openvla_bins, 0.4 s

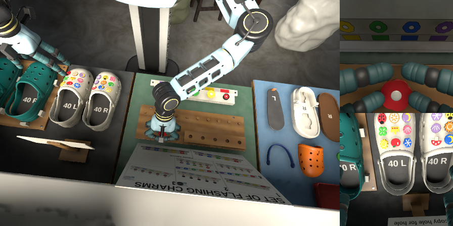R -384 -150 534, -6 35 94, 99 17 0, 112, tips 19 -66 131, 19 66 131, -19 66 131, -19 -66 131. L -31 95 679, -9 64 76, -99 -12 -2, 6, tips 19 12 106, 19 -10 105, -19 -20 110, -19 20 110. Base. Camera 710, 6 -35 -93

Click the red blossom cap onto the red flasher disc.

128 127 128 128 128 128 255 128 128 128 128 128 128 128 128 128 128 128 128 183 97 138 128 128 128 13 128 128 128 128 128 128 128 128 128 128 128 128 128 128 128
